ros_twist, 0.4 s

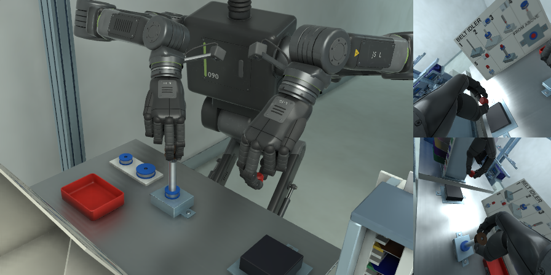R 556 126 135, 3 3 -100, 82 57 4, 21, tips 16 29 124, 24 64 125, 6 66 125, -10 40 64, -21 39 58. L 615 329 183, 0 0 -100, -98 19 0, 9, tips 15 -35 124, 24 -59 125, 5 -58 125, -10 -43 56, -22 -42 51. Camera 1181 540 588, -76 -42 -49, -50 86 5

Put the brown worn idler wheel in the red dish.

right_twist: {linear: {x: 0.049, y: -0.086, z: 0.049}, angular: {x: -0.01, y: 0.02, z: 0.08}}
right_gripper: {position: 0.005}
right_thumb: {thumb_x: 0.000, thumb_y: 0.000, thumb_z: 0.000}
right_index: {index_x: -0.001, index_y: -0.002, index_z: 0.001}
right_middle: {middle_x: 0.000, middle_y: 0.000, middle_z: 0.000}
right_ring: {ring_x: 0.000, ring_y: 0.000, ring_z: -0.007}
right_little: {little_x: 0.000, little_y: 0.003, little_z: -0.004}
left_twist: {linear: {x: -0.001, y: 0.000, z: 0.000}, angular: {x: 0.00, y: 0.00, z: 0.00}}
left_gripper: {position: 0.000}
left_thumb: {thumb_x: 0.000, thumb_y: 0.000, thumb_z: 0.000}
left_index: {index_x: 0.000, index_y: 0.000, index_z: 0.000}
left_middle: {middle_x: 0.002, middle_y: 0.000, middle_z: 0.002}
left_ring: {ring_x: 0.000, ring_y: 0.000, ring_z: 0.000}
left_little: {little_x: 0.000, little_y: 0.000, little_z: 0.000}
